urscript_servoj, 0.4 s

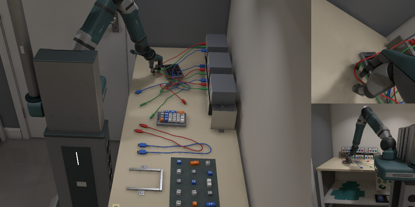R joints 42 35 125 -17 -3, 435 -326 29, -2 -3 -100, 77 -64 0, 11, tips 15 28 125, 15 65 125, 6 43 74. Torso joints 665. Base. Camera -1397 -424 1184, 80 4 -60, 6 -100 0
servoj([0.7411, 0.6050, 2.1788, -0.2924, -0.0581])
rq_move(226)
set_thumb([0.015, 0.028, 0.125])
set_index([0.015, 0.065, 0.125])
set_middle([0.006, 0.043, 0.074])
set_torso([0.665])
set_base([0.000, 0.000, 0.0000])

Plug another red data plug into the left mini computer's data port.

servoj([0.7430, 0.6336, 2.1751, -0.3185, -0.0593])
set_thumb([0.015, 0.028, 0.124])
set_index([0.016, 0.065, 0.125])
set_base([0.000, 0.000, 0.0001])
